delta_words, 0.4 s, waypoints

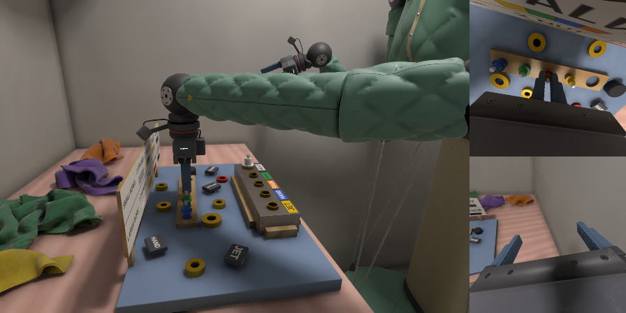R 115 22 1061, -91 37 18, 5 -34 94, 110. L -110 259 571, 0 100 0, -17 0 99, 12. Camera 322, 0 31 95, 100 -1 0

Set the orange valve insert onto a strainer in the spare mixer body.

R right 0 L right 3 up 16 away 1 tipaway 0 close 4
